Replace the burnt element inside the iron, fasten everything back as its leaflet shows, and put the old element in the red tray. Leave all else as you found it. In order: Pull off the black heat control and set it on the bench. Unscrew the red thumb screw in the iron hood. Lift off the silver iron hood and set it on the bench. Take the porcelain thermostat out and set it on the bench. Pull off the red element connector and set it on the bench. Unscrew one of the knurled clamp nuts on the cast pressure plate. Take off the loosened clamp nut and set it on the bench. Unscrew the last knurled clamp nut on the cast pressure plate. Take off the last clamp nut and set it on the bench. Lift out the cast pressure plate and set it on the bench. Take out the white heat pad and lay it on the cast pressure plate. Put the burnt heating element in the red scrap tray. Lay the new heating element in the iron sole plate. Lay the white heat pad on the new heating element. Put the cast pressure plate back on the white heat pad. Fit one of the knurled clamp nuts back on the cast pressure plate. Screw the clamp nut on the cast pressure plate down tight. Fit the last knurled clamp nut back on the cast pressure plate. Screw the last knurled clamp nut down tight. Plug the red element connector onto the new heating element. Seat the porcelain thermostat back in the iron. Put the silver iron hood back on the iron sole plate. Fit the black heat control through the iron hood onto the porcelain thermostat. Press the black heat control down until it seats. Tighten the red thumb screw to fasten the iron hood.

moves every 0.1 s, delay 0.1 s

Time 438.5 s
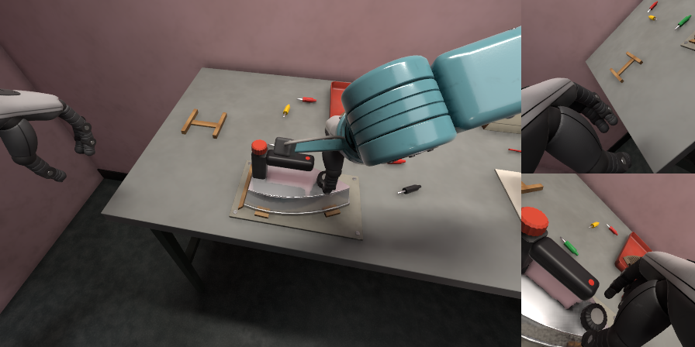C550 R531578321501600500518500598033t515514624i515580626m506543574e597512301 L433565314500600500479500402038t515480624i523427625m506427626e373537245

hold
R501500500t500505500i500495500
R502500501
Rt500505500i500495500
Rt500504500i500493500
Rt500504500i500493500
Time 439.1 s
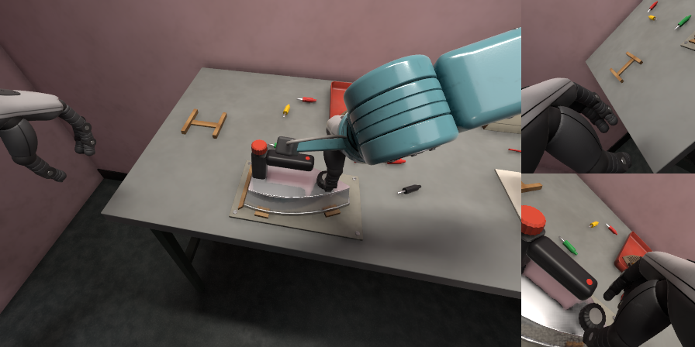C550 R532578321501600500518500598026t515518624i515575626m506543574e598512301 L433565314500600500479500402038t515480624i523427625m506427626e373537245

Rt500504500i500493500
Rt500504500i500493499
Rt499504500i500493500
Rt499504500i500493500
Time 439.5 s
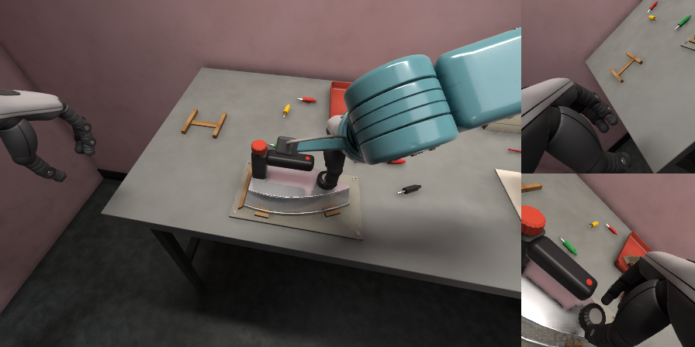C550 R532578321501600500518500598017t516523624i515566626m506543574e598512301 L433565314500600500479500402038t515480624i523427625m506427626e373537245

Rt499505500i500495500
Rt500505500i501493500
Rt500505500i501493500
Rt501505500i501494500
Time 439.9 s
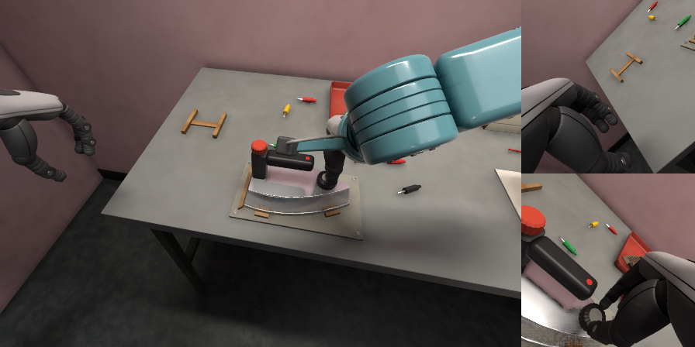C550 R532578321501600500518500598008t515528625i516559626m506543574e598512301 L433565314500600500479500402038t515480624i523427625m506427626e373537245

Rt500505500i501493499
Rt500505500
Rt500505500
R500502500t500505500
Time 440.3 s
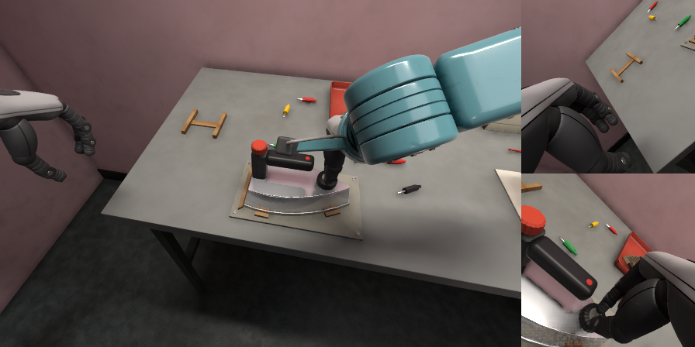C550 R532578321501600500518500598000t515534625i517552625m506543574e598512301 L433565314500600500479500402038t515480624i523427625m506427626e373537245

R500504500t500506500
R500506500t500506500
R500506500t500506500
R501507500t500506498i500496499
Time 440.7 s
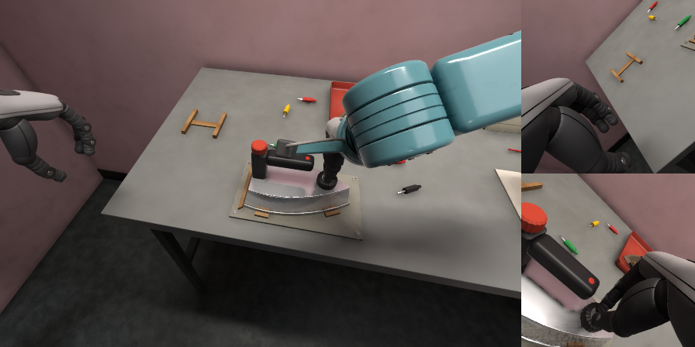C550 R532579321500600500518500598000t515538625i517551625m506543574e598513301 L433565314500600500479500402038t515480624i523427625m506427626e373537245

R501509500500500500500t501512495i502489496m500500497
R501511500t502517493i503484494
R501513500t502518493m500500497
R502514501m500500497
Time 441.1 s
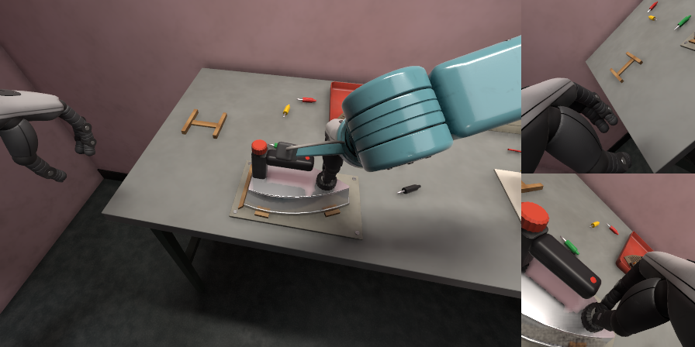C550 R531580321500600501518499598000t514539624i517549625m506543572e598513302 L433565314500600501479500402038t515480624i523427625m506427626e373537246

R502501501t502511497i501494498m500500497
Rt502509498i501495498m500500497
R501501501
Rt501506499i500499500m500501500
